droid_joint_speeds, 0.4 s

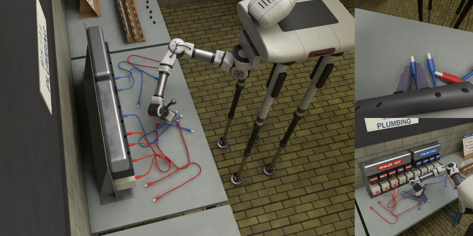R joints 34 99 -112 99 -65 101 -152, 621 30 16, -53 -34 -78, -54 84 0, 12. Torso joints 663. Base. Camera 936 1148 1640, -17 -55 -82, -97 25 3

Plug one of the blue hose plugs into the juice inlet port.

[0.17, 0.14, 0.08, 0.05, 0.27, -0.01, 0.17, 1.00, -0.002, 0.000, 0.000, 0.000]
